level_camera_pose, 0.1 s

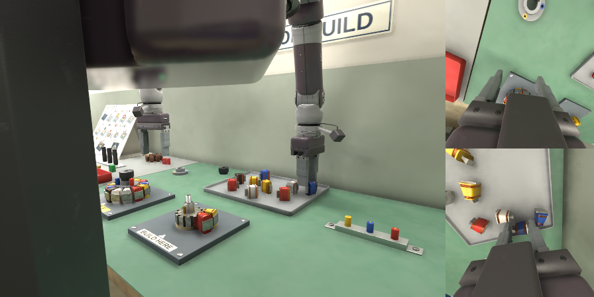R 229 214 706, 0 100 0, 73 0 68, 37. L -224 149 844, -1 100 0, 91 0 -41, 71. Base. Camera 259, 0 17 99, 100 2 0
R557554426500600500573500568037 L444537461499600500591500459071 B500500500

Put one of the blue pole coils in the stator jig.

R557554426500600500573500568014
